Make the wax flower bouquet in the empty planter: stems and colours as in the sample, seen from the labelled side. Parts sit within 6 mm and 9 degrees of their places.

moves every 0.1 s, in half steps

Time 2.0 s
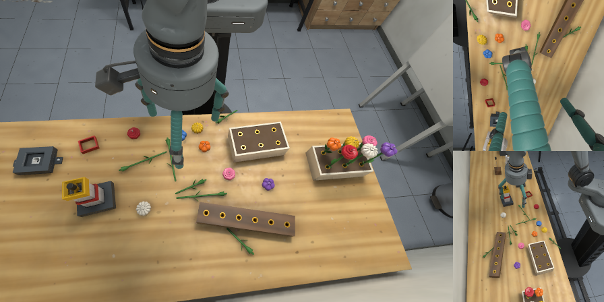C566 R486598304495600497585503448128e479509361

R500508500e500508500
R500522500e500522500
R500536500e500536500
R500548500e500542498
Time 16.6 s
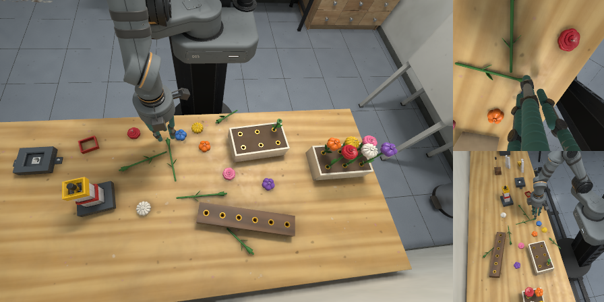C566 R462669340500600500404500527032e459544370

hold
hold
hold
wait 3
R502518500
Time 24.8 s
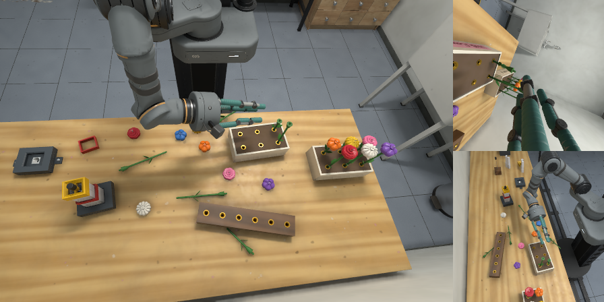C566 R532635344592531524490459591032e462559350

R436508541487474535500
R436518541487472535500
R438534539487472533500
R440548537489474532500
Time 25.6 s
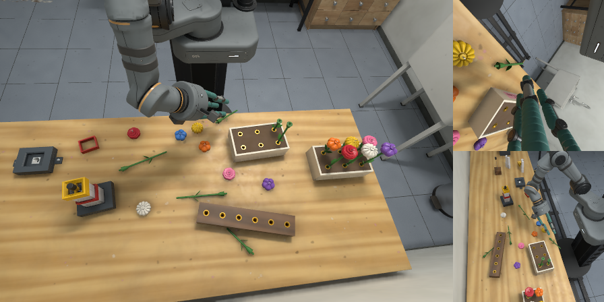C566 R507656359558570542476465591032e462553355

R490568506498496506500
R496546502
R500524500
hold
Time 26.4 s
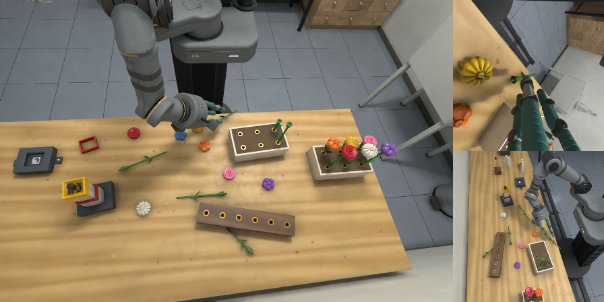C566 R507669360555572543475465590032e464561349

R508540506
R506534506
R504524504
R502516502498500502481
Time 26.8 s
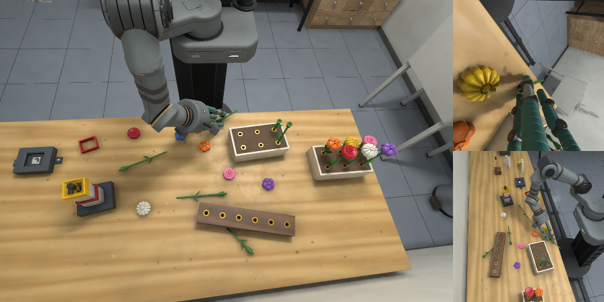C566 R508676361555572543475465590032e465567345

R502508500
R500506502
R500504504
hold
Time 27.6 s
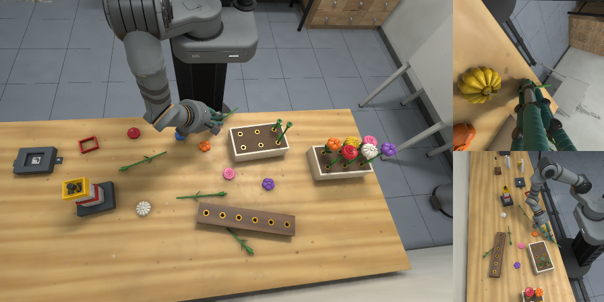C566 R508677361554572542475466591017e466567345

R500456500
R504420498498498498500
R510394496494494494500
R516384495485484487500
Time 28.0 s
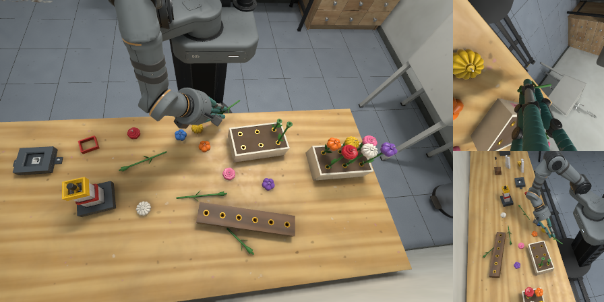C566 R509661361555573541473469591017e465554355

R522390493475476479500
R528406489463468474500
R530422489455462470500
R530436489451460468500
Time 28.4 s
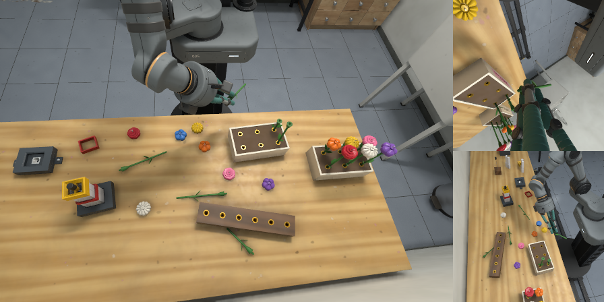C566 R514641359558574533450500587017e464541371

R529450487449460470500
R527464487447460474500
R527472487445460476500
R527482487445462478500e492498536
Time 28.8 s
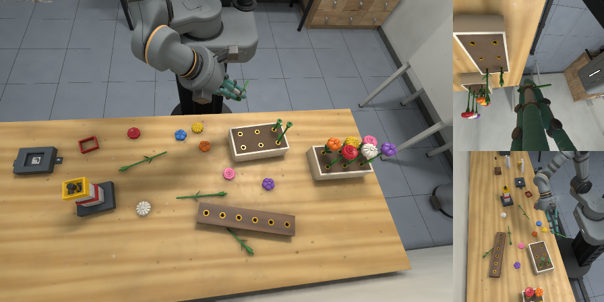C566 R520632356564574522431542559017e462538381

R527490487447462480500
R525496487447464482500
R523502485447466484500
R523506485447464488500
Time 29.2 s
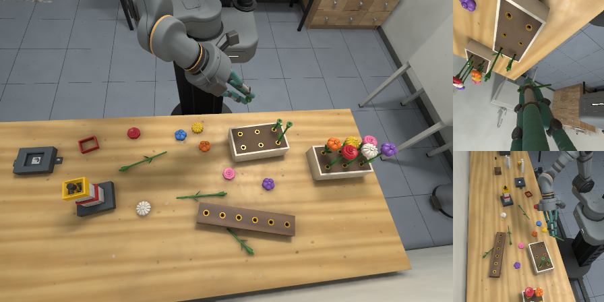C566 R526631353569572511427567517017e462538386

R523508485450466490500
R523510485450468492500
R523512485450468492500
R523512487450470494500
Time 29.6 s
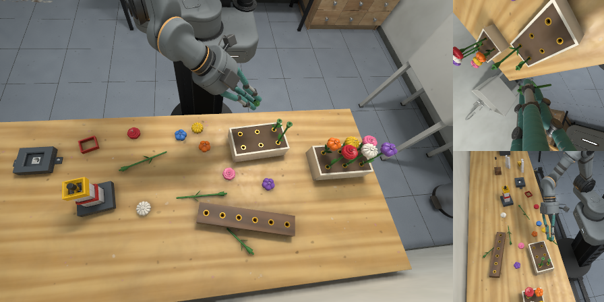C566 R531633350571570502433569472017e463539386

R521514487452472496500
R519516487452472498500
R519516485454472498500
R517518487460476500500
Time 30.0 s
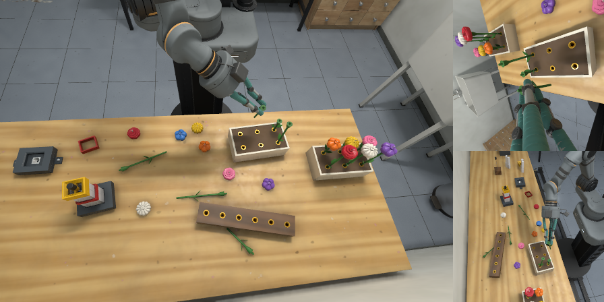C566 R536636347573568492444553437017e466542387

R514520489468482499500
R510524494478488501500
R504524498488494501500
R502516498494498500500
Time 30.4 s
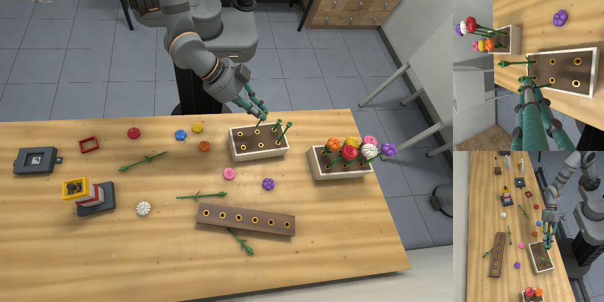C566 R538641345574566487450541424017e468545386

hold
hold
hold
R500500500498498496500
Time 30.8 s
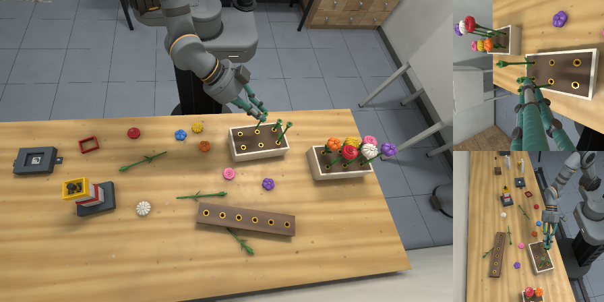C566 R538642345574566487451540423017e469546386

R500498500498498494500
R500500500496498490500
R500502500493496488500
R500500500496496490500
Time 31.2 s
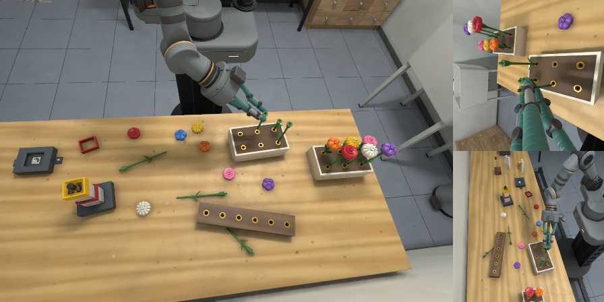C566 R538642345579560486455540420017e468548385

R500500498498498494500
R498502498498500496500e499504488
R500500500
hold
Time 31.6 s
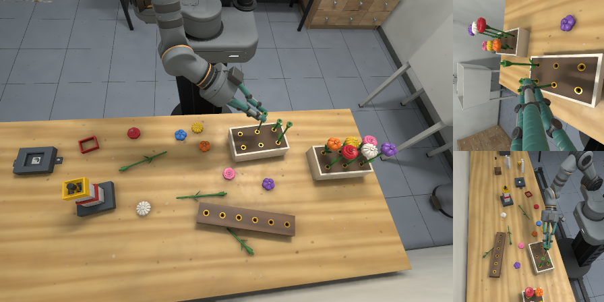C566 R538642345580558486456541420017e468549383

hold
hold
hold
R500508500
R500514502
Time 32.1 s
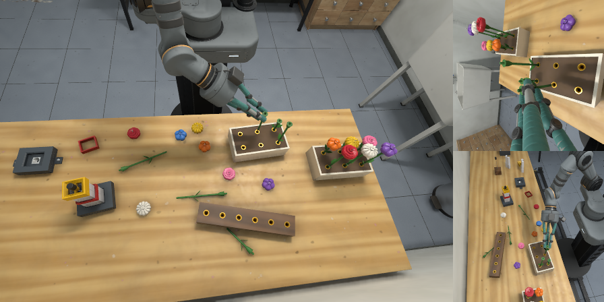C566 R538643345580558486456541420017e468549383

R500518502
R500520500500498500500
R500526500
R500532500
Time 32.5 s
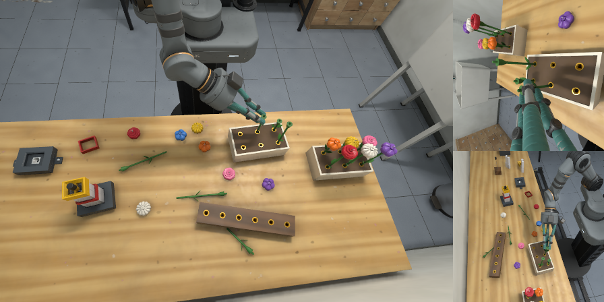C566 R538647345580558487457541419017e469553380

R500536500
R500534500
R500524500
R500514500
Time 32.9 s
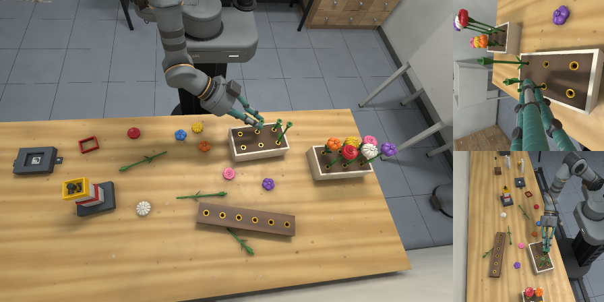C566 R538654345580558487457541419017e470558377

hold
hold
hold
R500502500500500500519
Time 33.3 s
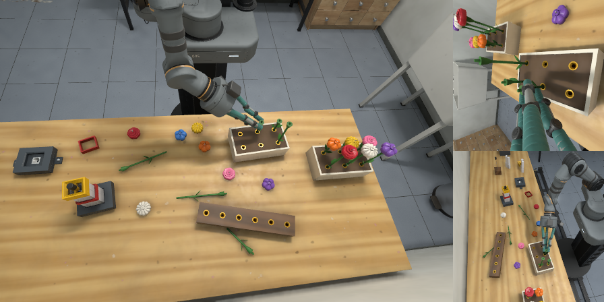C566 R538655345580558487457541419017e471558376

hold
R500500500
hold
hold
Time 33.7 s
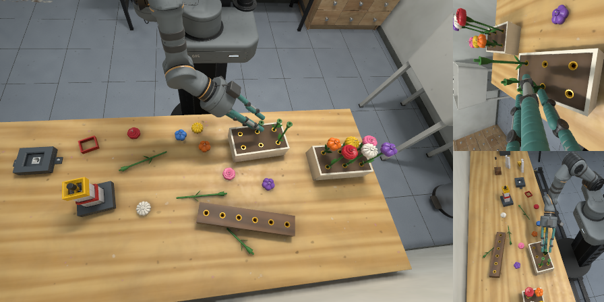C566 R538655345580558486457541419036e471558376

hold
hold
hold
R478484501
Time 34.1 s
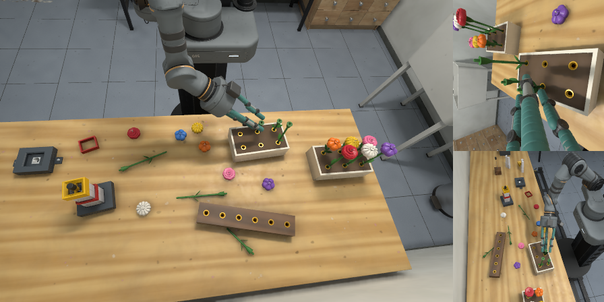C566 R538655345580558487457541419036e471558376

R454470500
R425468489496498506500
R407476480495494514500
R399486470493490522500
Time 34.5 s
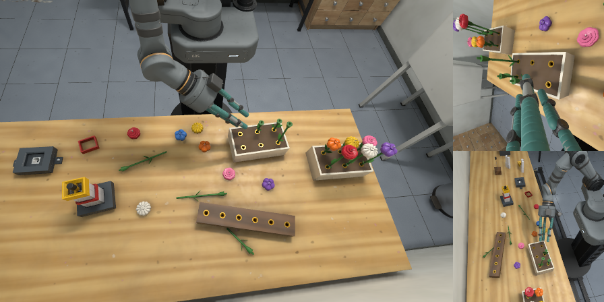C566 R521648342576563487457535417036e461552380

R398494466493488526496
R400498464493488528500
R402500464493488528500
R404500464493486528500
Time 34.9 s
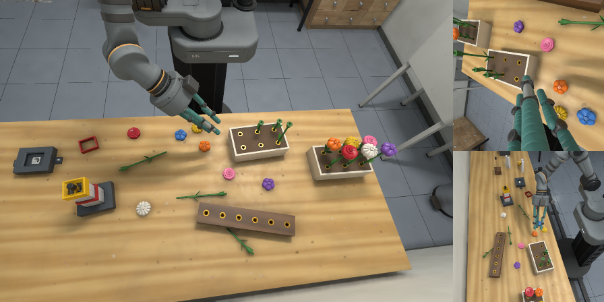C566 R499648335563577489459522412032e452546380

R404500464493486528500
R404500464493486528500
R402498464495486528500
R398500464495484530500
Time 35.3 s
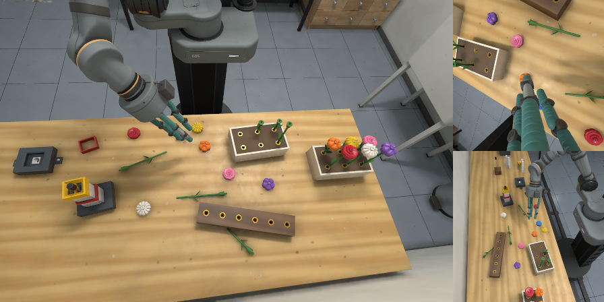C566 R478647328548588492465511407032e448545379

R398504462495482532500
R396510462497482532500
R396514460497482532500
R394520461497482532500
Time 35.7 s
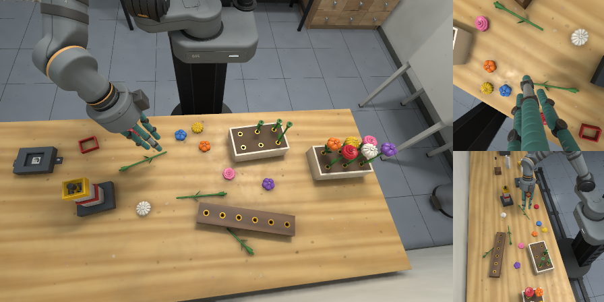C566 R455650320528596495477502403032e445546373

R394526463499480532500
R398534462501480532500
R402544462501482530500
R419554470501486526500
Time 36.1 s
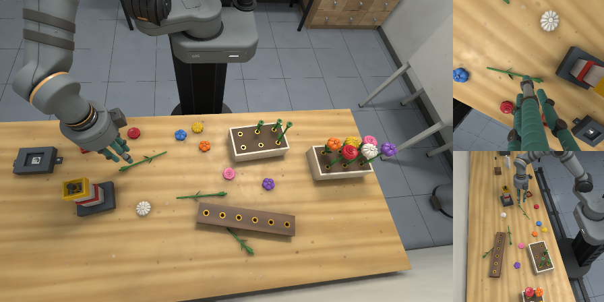C566 R434657313507600499490500401032e442552363

R441560479501488520500
R467554487501492512500
R488544493
R496526498
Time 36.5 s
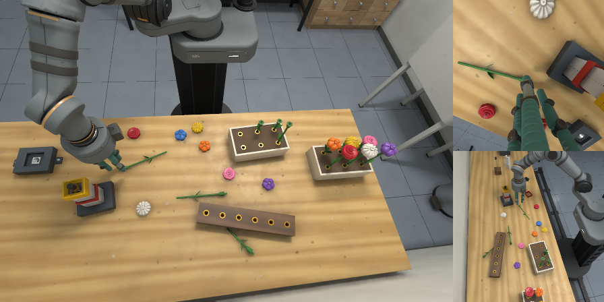C566 R428668311501600500494501400032e440559356

R500508500498500502500
hold
hold
R500520500
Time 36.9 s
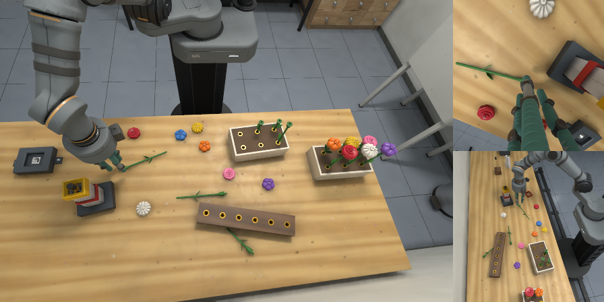C566 R428669311500600499494499400032e440559356

R500538502e496522492
R502542502e496526492
R502534500
R500526500
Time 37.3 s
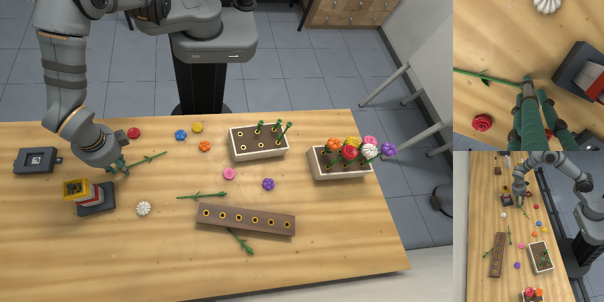C566 R428677311500600500494500400032e439564354

R500518500500500500481
R500508500
R500504500
hold
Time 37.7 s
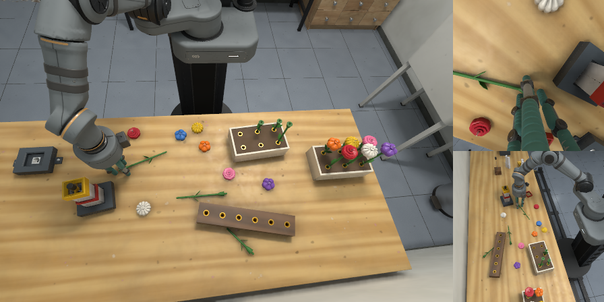C566 R428679311500600500494500400031e439565353

hold
hold
hold
hold
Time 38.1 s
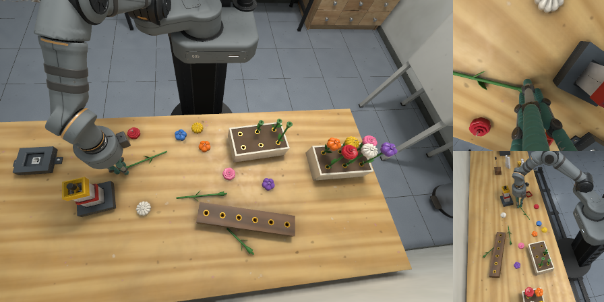C566 R428679311500600500494500400017e439566353

hold
R500478500
R502452500
R508420502
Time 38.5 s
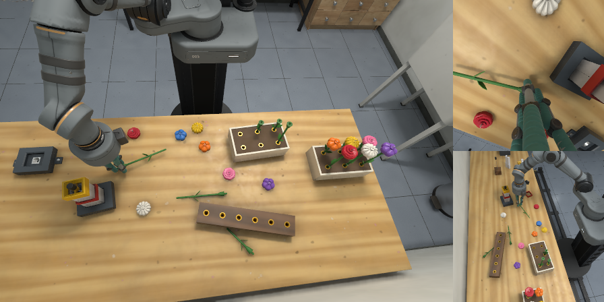C566 R428672311500600499494499400017e439562355

R516396503498500502500
R530386505494498504500
R546392508490496508500
R559404511487494513500
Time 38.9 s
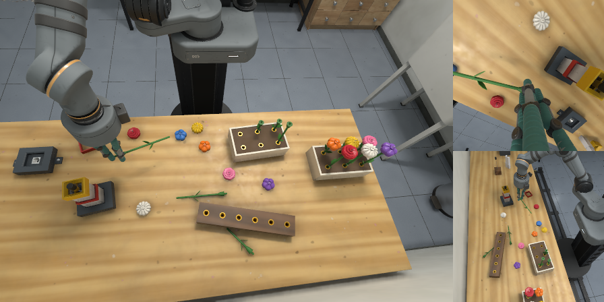C566 R436648312495600493496492400017e446548367

R567414511483492517500
R571426513481492519500
R571436513479492521500
R571446513479492521500
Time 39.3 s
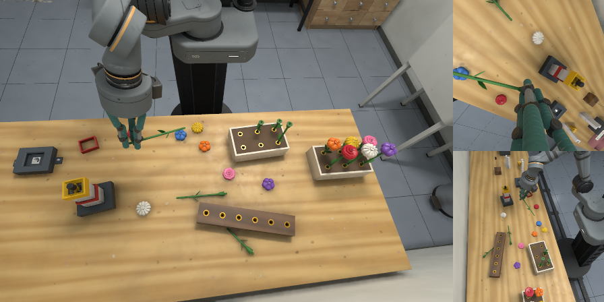C566 R451633315481595476505477403017e457538383

R571454513481494521500
R569464513481494521500
R569470513479492521500
R571472513479492523500
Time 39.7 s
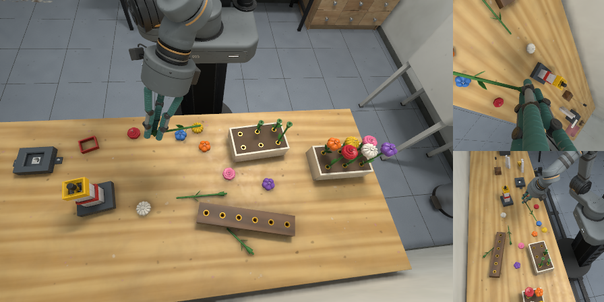C566 R466625318468586460515463408017e463535392

R575476513479494525500
R579482513477494527500e557510485
R581488515475494529500
R583494518473494529500
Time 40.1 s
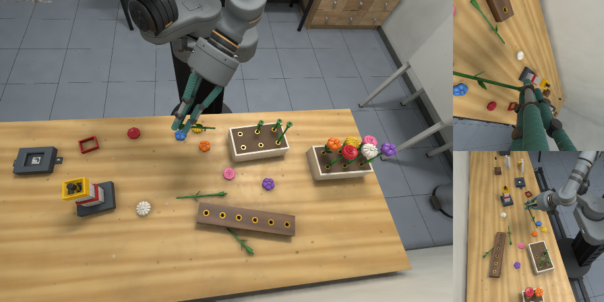C566 R483621322454569444528452417017e475536390

R585498514475492529500
R587502514475494531500
R583504516475494531500
R583504518475494531500
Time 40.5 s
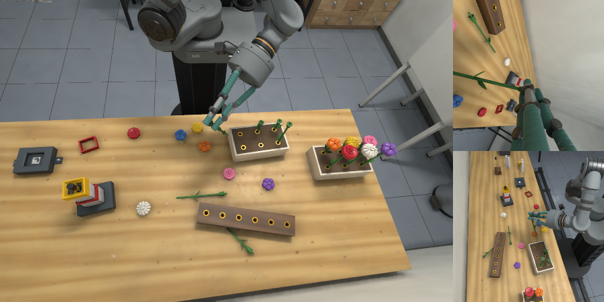C566 R502621325443545431544446428017e502544385

R585506518475496531500
R583508516477498531500
R581508515477498531500
R573508515479498529500
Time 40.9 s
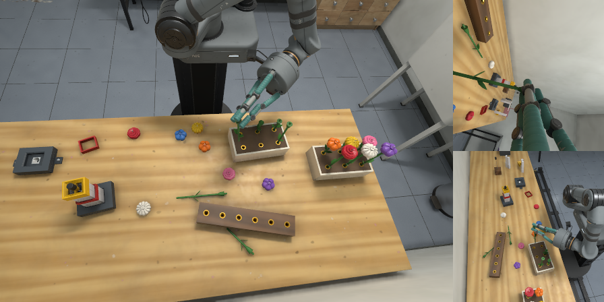C566 R520623328437518425558447438017e531559386

R561510513481498525500
R544514508487498519500
R528516505493498512500
R512510501
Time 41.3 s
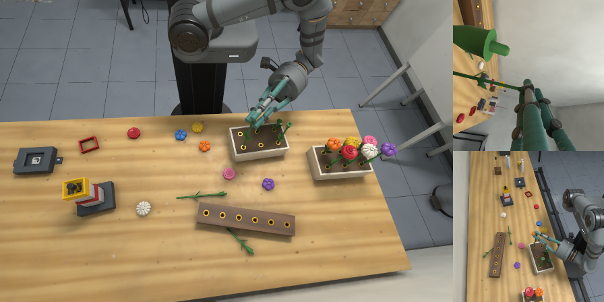C566 R529626330436503423565450444017e548571387

hold
hold
hold
R500506500e496510500
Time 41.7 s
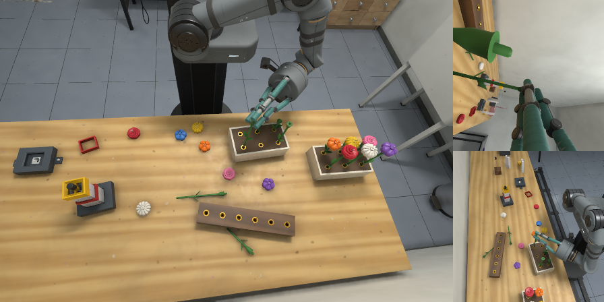C566 R529626330436504423565449443017e548572387

R500514500
R498518500
R500520500
R500526500
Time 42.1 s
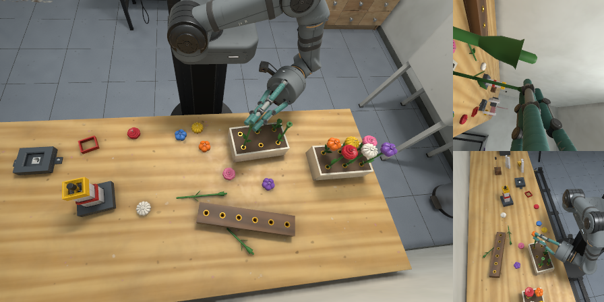C566 R529630330436503423565449444017e548575387

R500532500
R498536500
R500534500
R500526500
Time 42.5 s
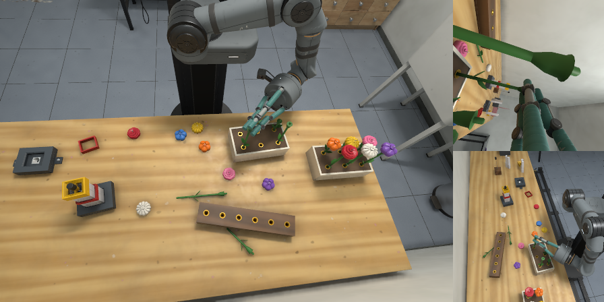C566 R529637330436503423565449444017e551581387

R500516500
hold
hold
hold
R500500500500500500519
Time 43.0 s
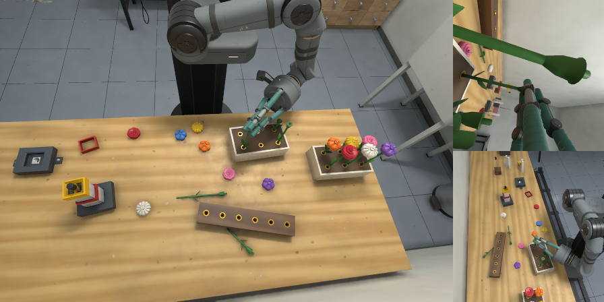C566 R529639330436503423565449444017e551583387

hold
hold
hold
hold
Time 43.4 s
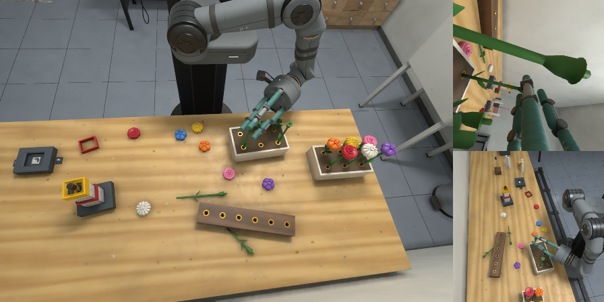C566 R529639330436503423565449444036e551583387

hold
hold
hold
R515488515500502498500
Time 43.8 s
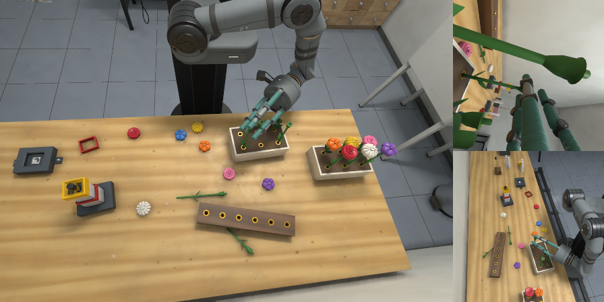C566 R529639330436503423565449444036e551583387

R525474523502504496500
R514458501507510488500
R493448468513518477496
R476448445515522471500
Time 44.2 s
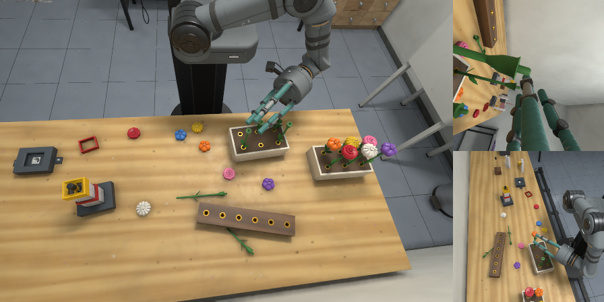C566 R531630330431514429555447436035e548572384

R473454441515524473500
R476460443513526473500
R476464445513526473500
R474472443513526475500
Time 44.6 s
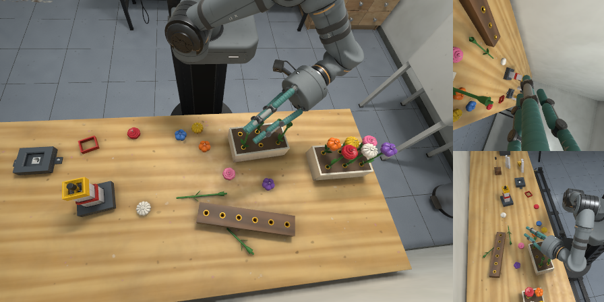C566 R525621317424537446529446421032e536559371

R474486443513526475500
R476510443513526475500
R476532445513526475500e479522437
R476552447513526477500
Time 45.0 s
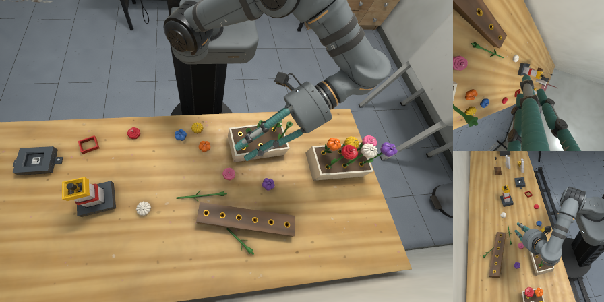C566 R520622305424556467502451413032e530559359

R474570449513526479500
R478586455511524481500
R484596461509520484500
R487604473507516488500
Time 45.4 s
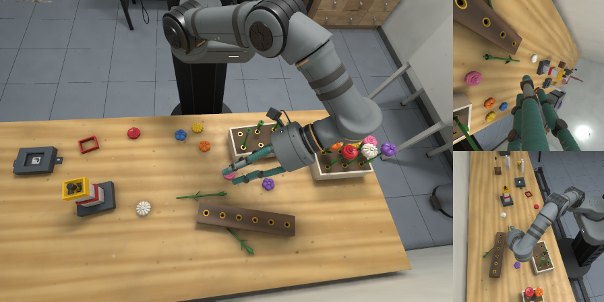C566 R515640295428569487479461410032e528570344

R491606480506510492500e494572464
R495600488502506494500
R498586496500502496500
R500566500
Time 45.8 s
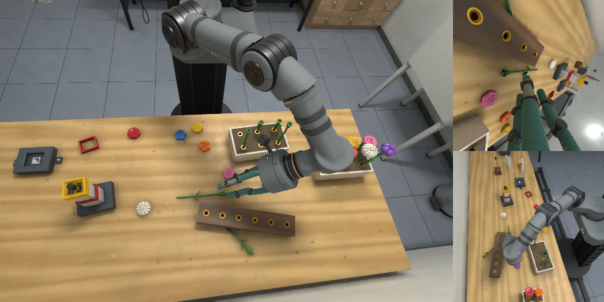C566 R513661292430572494471464411032e528585337

R502546500
R502524500
hold
R500500500
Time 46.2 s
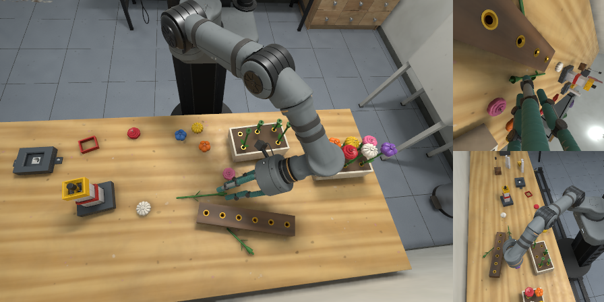C566 R513667292431572493472464411032e529589336

hold
R500504500
R496518500
R492534500502500500500
